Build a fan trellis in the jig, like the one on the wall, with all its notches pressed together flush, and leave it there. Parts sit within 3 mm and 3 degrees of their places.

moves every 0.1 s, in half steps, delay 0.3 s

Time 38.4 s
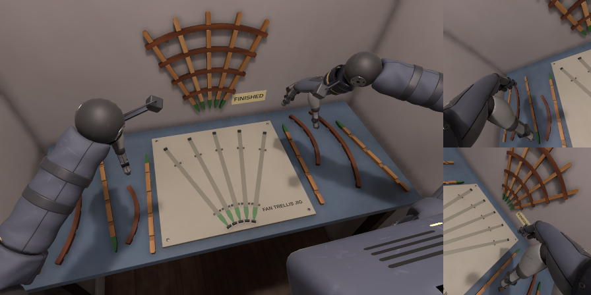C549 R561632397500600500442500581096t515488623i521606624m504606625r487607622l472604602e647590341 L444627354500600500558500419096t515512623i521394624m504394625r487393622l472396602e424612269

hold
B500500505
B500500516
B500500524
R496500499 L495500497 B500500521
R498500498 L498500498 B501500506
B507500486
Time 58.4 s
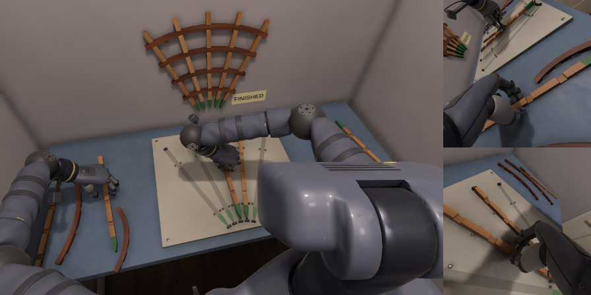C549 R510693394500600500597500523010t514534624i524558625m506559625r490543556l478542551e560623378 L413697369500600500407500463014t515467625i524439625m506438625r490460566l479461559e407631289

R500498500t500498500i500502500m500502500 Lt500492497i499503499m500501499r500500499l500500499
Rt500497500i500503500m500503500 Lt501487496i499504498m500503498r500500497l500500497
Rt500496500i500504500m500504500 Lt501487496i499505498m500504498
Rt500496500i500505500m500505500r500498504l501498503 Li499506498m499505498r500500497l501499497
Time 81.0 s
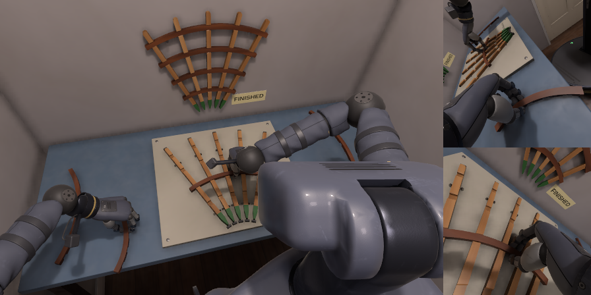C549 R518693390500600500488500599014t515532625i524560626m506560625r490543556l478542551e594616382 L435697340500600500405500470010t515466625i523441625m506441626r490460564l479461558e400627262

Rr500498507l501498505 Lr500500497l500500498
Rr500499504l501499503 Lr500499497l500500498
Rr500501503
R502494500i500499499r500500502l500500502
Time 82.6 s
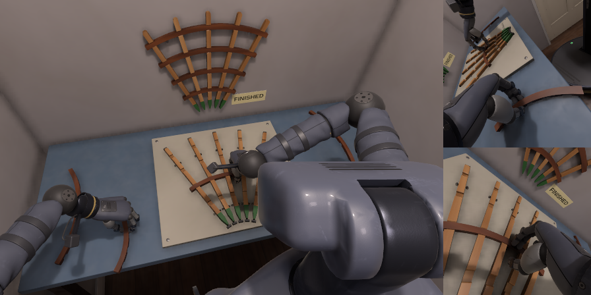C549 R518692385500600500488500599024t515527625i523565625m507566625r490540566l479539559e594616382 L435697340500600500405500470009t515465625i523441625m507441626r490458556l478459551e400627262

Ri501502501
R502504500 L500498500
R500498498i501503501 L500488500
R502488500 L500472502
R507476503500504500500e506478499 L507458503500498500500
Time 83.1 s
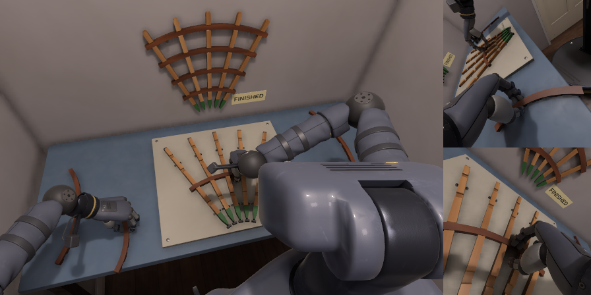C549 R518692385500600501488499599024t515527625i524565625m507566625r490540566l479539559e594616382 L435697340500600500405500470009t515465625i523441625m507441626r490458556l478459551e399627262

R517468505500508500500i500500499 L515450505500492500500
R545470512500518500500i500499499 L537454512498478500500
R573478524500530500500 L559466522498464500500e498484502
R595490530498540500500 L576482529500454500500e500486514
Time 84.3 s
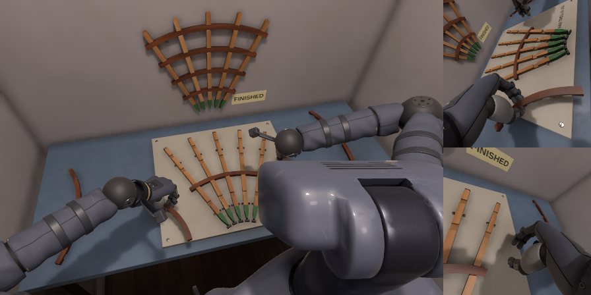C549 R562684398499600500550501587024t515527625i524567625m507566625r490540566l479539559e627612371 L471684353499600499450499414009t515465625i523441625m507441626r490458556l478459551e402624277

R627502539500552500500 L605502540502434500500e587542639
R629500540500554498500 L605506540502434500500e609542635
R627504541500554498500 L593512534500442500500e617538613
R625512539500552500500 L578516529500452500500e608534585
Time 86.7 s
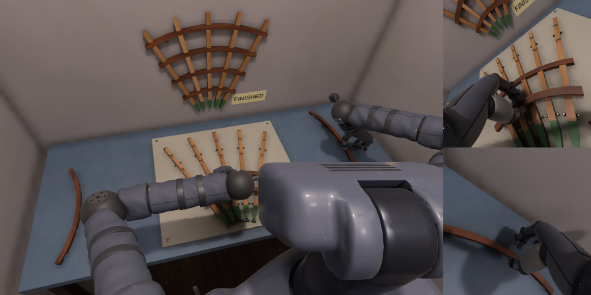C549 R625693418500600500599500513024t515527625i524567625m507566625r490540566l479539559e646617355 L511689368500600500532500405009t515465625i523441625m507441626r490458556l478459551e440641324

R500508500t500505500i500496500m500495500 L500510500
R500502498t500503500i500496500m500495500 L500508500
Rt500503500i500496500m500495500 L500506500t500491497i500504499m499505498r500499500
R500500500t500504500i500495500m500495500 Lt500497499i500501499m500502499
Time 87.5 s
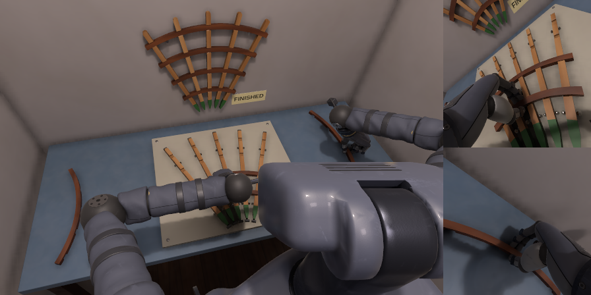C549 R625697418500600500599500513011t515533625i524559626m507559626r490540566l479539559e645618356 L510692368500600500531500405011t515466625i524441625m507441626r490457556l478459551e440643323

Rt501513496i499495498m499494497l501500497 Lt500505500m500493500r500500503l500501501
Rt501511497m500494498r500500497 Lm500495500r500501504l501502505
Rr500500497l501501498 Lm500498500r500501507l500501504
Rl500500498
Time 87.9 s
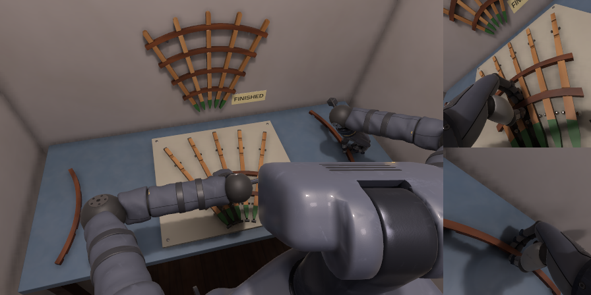C549 R625697418500600500599500513010t515534624i524559625m506558625r490540564l478539557e645618356 L510693368500600500531500405019t515470625i524436625m507437626r490458556l478459551e440643323

Rr500500497l500500498 Li500499501r500500504l500500502
Rl500500498 L500496500
Rr500501497l500501498 L500490498r500500502
L503486493l500500502
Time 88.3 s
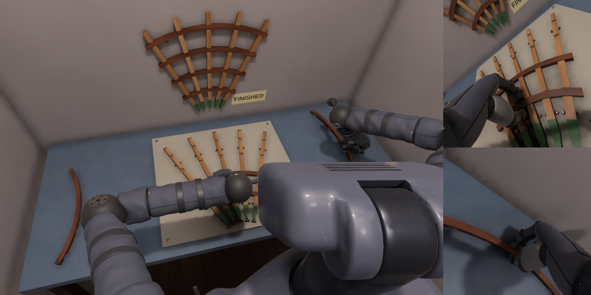C549 R625697418500600500599500513010t515534624i524559625m506558625r490540561l479540555e645618356 L510693368500600500531500405024t515473625i524435625m507433626r490459564l478460556e440643323

L504484489
Rt500511497r500501498l500501498 L507490483
L508500476l501500501
L505510483
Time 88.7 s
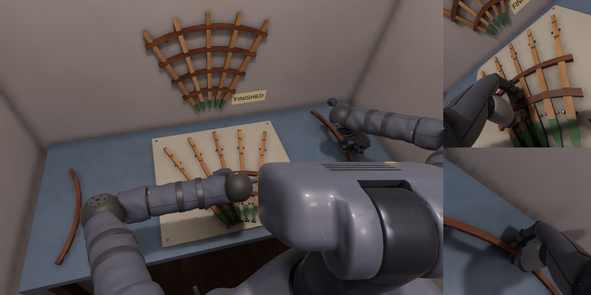C549 R625697418500600500599500513010t515534624i524559625m506558625r490541558l478541552e645618356 L511690367500600500531500405025t515473625i524434626m507433626r490459566l478460558e440642323

Rr500502499 L501514494e500500500
L500512500
L498508500
Li500499500
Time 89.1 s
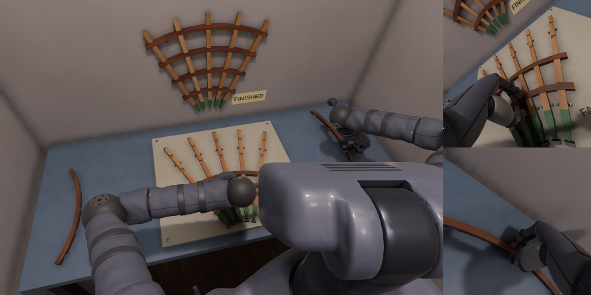C549 R625697418500600500599500513010t515534624i524559625m506558625r490542556l478541551e645618356 L512691363500600500531500405025t515473625i524434626m507433626r490459566l479460559e440643323

hold
Li500499500
Li500499500
R500498500 L500504498
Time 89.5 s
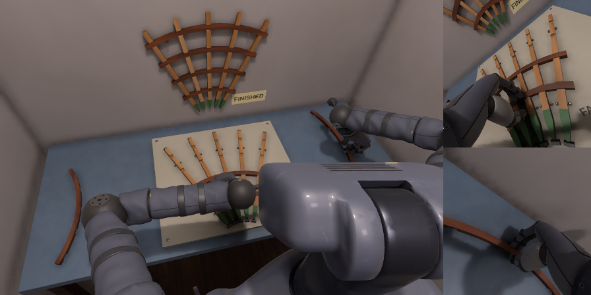C549 R625697418500600500599500513010t515534624i524559625m506558625r490543556l478541551e645618356 L512692363500600500531500405024t515473625i524434625m506434625r490459566l479460559e440643323

R500486500 L500498498i500499500
R498472500 L498488500
R492458499500498500500e507486495 L492474501500502500500
R482450499500494500500e503482495 L482468501500506500500e491486495
R452454504502482500500 L454472506500516500500e449472474
R422466508500468500500 L425480511500526500500
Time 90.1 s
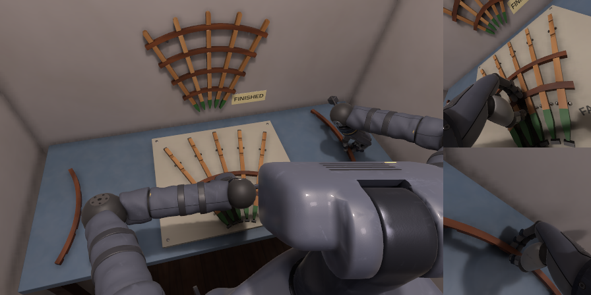C549 R625693418500600500599500513010t515534624i524559625m506558625r490543556l478541551e646616355 L512690363500600500531500405025t515473625i524433625m507433626r490459566l479460559e439641323

R392480509500458500500 L397488512500536498500
R374494510500450500500 L378498511500544498500
R366500509500446500500e445490546 L372500510500548500500
R366500511500446500500 L371500506500548500500
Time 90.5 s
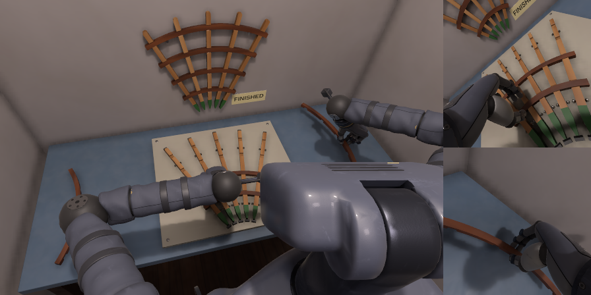C549 R612684419500600500595500530010t515534624i524559625m506558625r490543556l478541551e643614359 L500684365500600500516500401025t515473625i524433625m507433626r490459566l479460559e423635312

R370500511500448502500 L374500502500550500500e443458394
R372500510500448502500 L380500497500550500500e457454408
R382500509500452500500 L387498493500548500500e473466430
R390500509500456500500 L395498492500544500500e484486446
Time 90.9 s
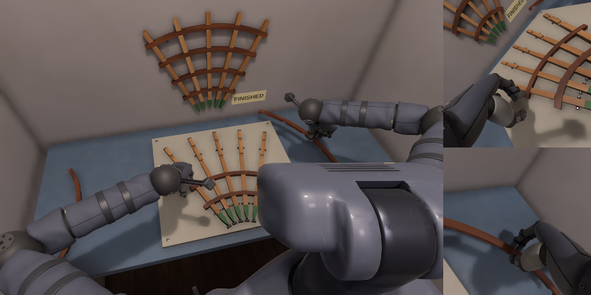C549 R586684422501600500579499562010t515534624i524559625m506558625r490543556l478541551e633613367 L475684367500600499485499401025t515473625i524433625m507433626r490459566l479460559e408630292

R392500511500456502500 L399500489500544500500e491498459
R390500509500456502500 L400502483500548500500e494512468
R388500510500454502500 L399500477500550500500
R382502511500452502500t499511497 L391498470500554498500
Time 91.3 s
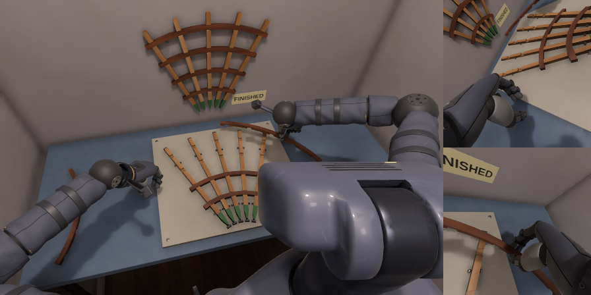C549 R560684424501600500551500586010t515534624i524559625m506558625r490543556l478541551e619611375 L449684366499600499451499413025t515473625i524433625m507433626r490459566l479460559e401623276

R378508511500450502500 L386500465500558498500
R388514510500456500500e429510512 L387508459500560500500
R410516508500464500500e441508508 L392516454500560500500e508506531
R446514505500476502500e464508504 L409526455500552500500e509506537
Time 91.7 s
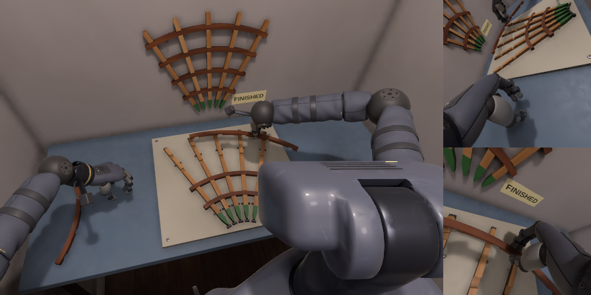C549 R530685427500600500512500599010t514534625i524559625m506558625r490543556l478541551e600613381 L422684360500600499419500441025t515473625i524433625m507433626r490459566l479460559e401626272

R476510502500488502500 L430528462500542502500
R494504501 L459526473498528502500
L479520485498514502500
L493512495498506502500
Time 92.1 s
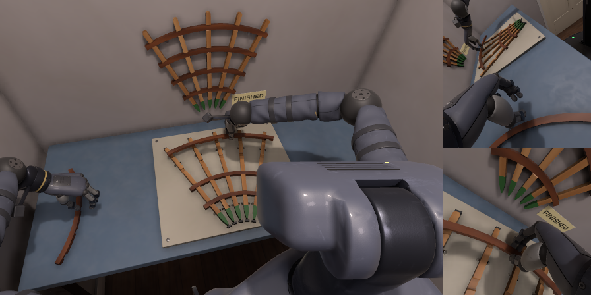C549 R514688428501600499489501599010t514534625i524559625m506558625r490543556l478541551e591614382 L402688352501600500403501474025t515473625i524433625m507433626r490459566l479460559e402628276

hold
hold
hold
L500500500
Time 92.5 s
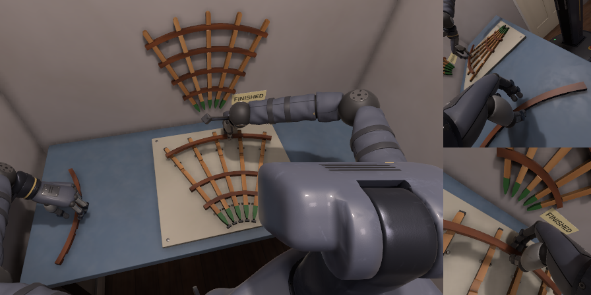C549 R513688428500600500487500599010t514534625i524559625m506558625r490543556l478541551e590615382 L396692348501600500401501487025t515473625i524433625m507433626r490459566l479460559e403629280

hold
hold
R502500500
hold
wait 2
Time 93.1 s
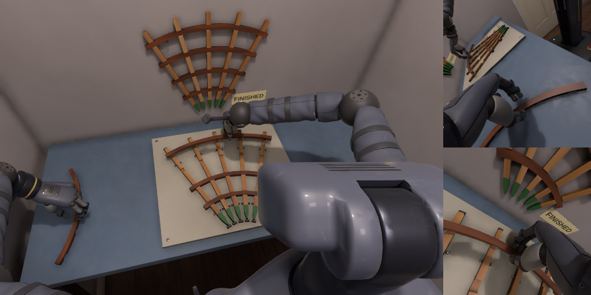C549 R513688428500600500488500599010t514534625i524559625m506558625r490543556l478541551e591615382 L395692348500600500401500487025t515473625i524433625m507433626r490459566l479460559e403629280

R498502500 L500508500
R496504501500498502500 L500516500
R496510499t501511496i500496499 L500520500
R500514498 L500520500t500495500i500504500m500505500
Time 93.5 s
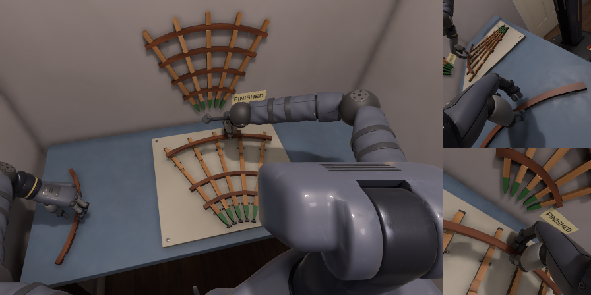C549 R513689428500600500488500599010t514534625i524559625m506558625r490543556l478541551e591615382 L396693348500600500401500487025t515473625i524433625m507433626r490459566l479460559e403630280

R500516500 L502516500t500494500i500505500m500506500
R500514500 L502508500t500494500i500505500m500506500
R500510500 L500502500t500495500i500506500m500506500
R500506500t500508497i499497499m500495498 Lt500495500i500505500m500506500
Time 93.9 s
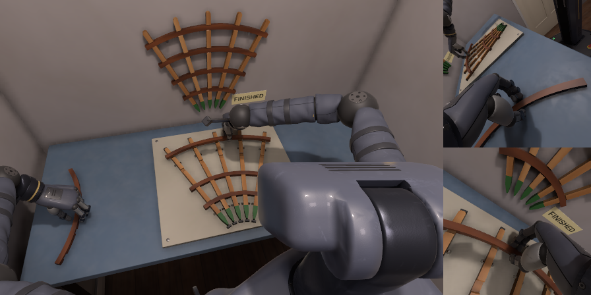C549 R513691428499600500487500599010t515534624i524559625m506558626r490543556l478541551e590617382 L396697348500600500401500487018t515469625i524437626m507437626r490459566l479460559e404632281

Rt500503499i500499499m500498499 Lt500500499i500506500m500501500
Rt500499500i500501500m500501500 Lt501495498i500502499m500503498
Rt500498500i500502500m500502500 Lt501490497i499503498m499504497r500500498l500500499
Rt500497500i500504500m500504500 Lt502485496i499503498m499506497r500500497l500500497
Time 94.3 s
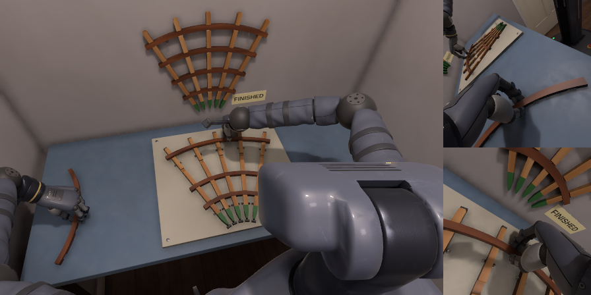C549 R513693428499600500487500599010t515534624i524559625m507558626r490543556l478541551e590617382 L396697348500600500401500487011t515467625i524441626m507442627r490459566l479460559e404632281

Rt500496500i500505500m500504500 Li499505498r500500497
Rt500496500i500505500m500506500r500498504l500499503 Lt501487496r500500497l501499498
Lr500500497l501499498
Rr500498507l501498506 L500500500r500500497l501499498
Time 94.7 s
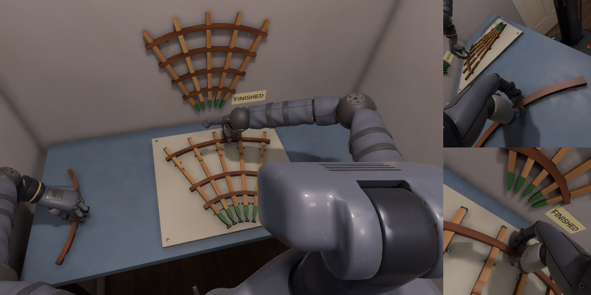C549 R512693428499600500487500599018t514530624i524563625m507563626r490543556l478541551e590618382 L396697348500600500401500487009t515466624i524441625m506442626r490460563l479460557e404632281

Rr500500504l501499503
Rt501500500r500500502 Lr500499497l500500498
R502494500r500500502l500500502
R502488498l500500503 Lr500499497l500500498
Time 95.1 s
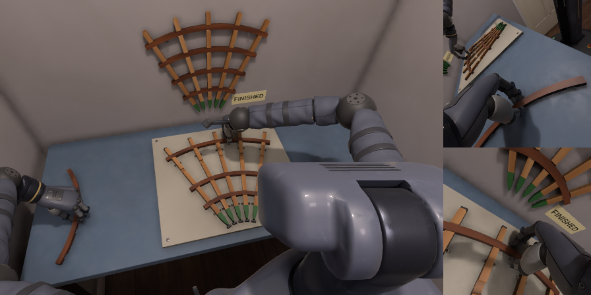C549 R512693428499600500487500599024t514527624i524566625m507567626r490541562l479539556e590618382 L396697348500600500401500487009t515466624i524441625m506442626r490460560l479459554e404632281

R501482494l500500502
R502482489r500500502l500500502
R503490481 Lr499499499l500499499
R504500475r500499501
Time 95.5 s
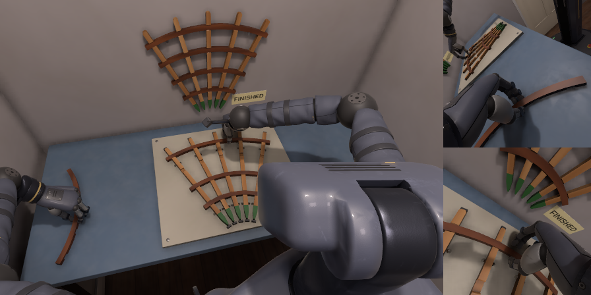C549 R513691428499600500487500599024t515527624i524566625m507567626r490541564l478539559e591616382 L396697348500600500401500487009t515466624i524441625m506442626r490458557l479459552e404632281

R503508483
R501514496500500498500
R500514500
R500510500
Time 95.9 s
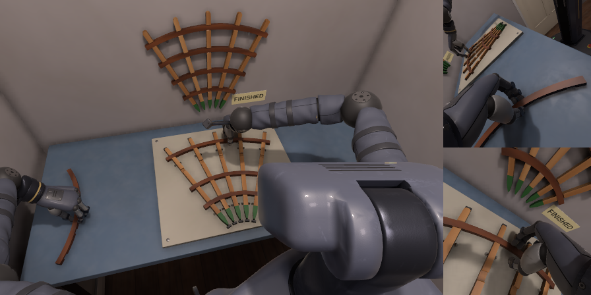C549 R513690424499600500487500599024t515527624i524566625m507567626r490540566l478539560e592616382 L396697348500600500401500487009t515466624i524441625m506442626r490458556l478458551e404632281

hold
hold
hold
R500498500i499500500e498490500 L500488500e498500500
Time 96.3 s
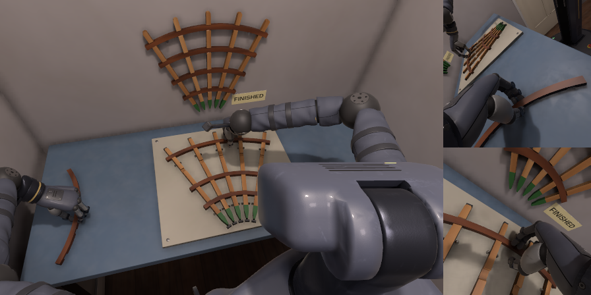C549 R513692424500600500487500599024t515527624i524566625m507566625r490540566l478539560e592617382 L396697348500600500401500487009t515466624i524441625m506442626r490458556l478458551e404632281

R502488500i499500500m499500500 L502472502e497486492
R506474499 L507458503500498500500e492474491
R520466499 L516448507500494500500
R548466498 L540452519500486500500
R579474498m501500500 L565466533500476500500
